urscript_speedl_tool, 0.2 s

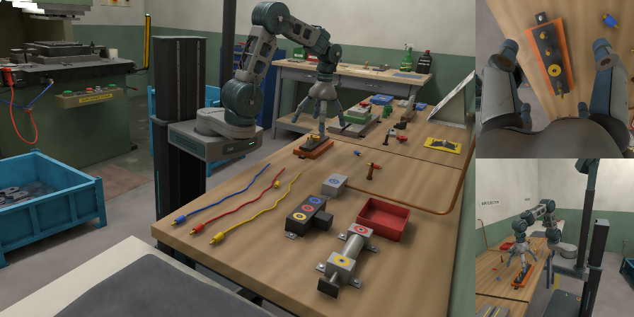R 340 370 1293, 0 100 -1, -9 -1 -100, 160, tips 0 -92 158, 95 0 157, 0 92 159, -95 0 157. Base. Camera 492, 2 39 92, 100 -5 0

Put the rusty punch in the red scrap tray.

speedl(in_tool([0.002, 0.003, 0.000, 0.00, 0.00, 0.00]), a=5)
rq_move(0)
set_thumb([0.000, 0.028, 0.000])
set_index([-0.031, 0.000, -0.001])
set_middle([0.000, -0.028, -0.003])
set_ring([0.031, 0.000, -0.001])
set_base([0.000, 0.000, 0.00])
